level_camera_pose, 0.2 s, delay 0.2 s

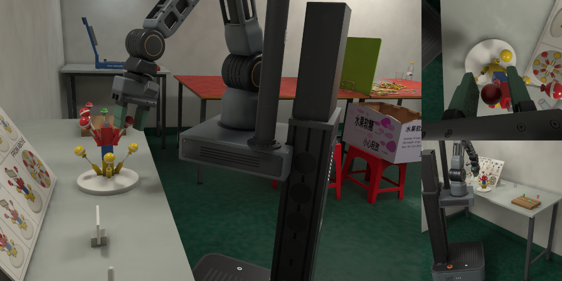R -184 220 808, -18 97 -17, -76 -25 -61, 41. Base. Camera 394, 1 30 95, 100 -5 0
R454555452482597483424475439041 B500500500

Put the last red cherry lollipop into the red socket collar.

R454546455482597484422476442041
